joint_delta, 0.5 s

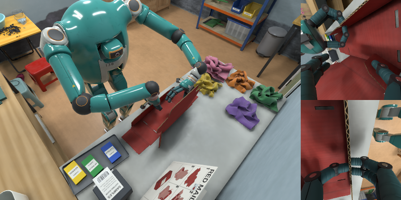R joints 75 32 -63 88 82 -80 -113, 439 14 819, -15 27 -95, -99 -1 15, 0, tips 0 -10 128, 12 5 130, -12 5 130. L joints 59 45 -42 76 -68 64 91, 538 73 876, -1 -82 -57, 33 53 -78, 98, tips 0 58 145, 12 -58 147, -12 -57 147. Torso joints 464. Base. Camera 823 -435 1633, -41 45 -79, 72 69 2

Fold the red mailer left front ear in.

R498498497497498501500500t500511494i500490495m500490494 L428641551673549495707501t500501500i500500500m500500500 T499
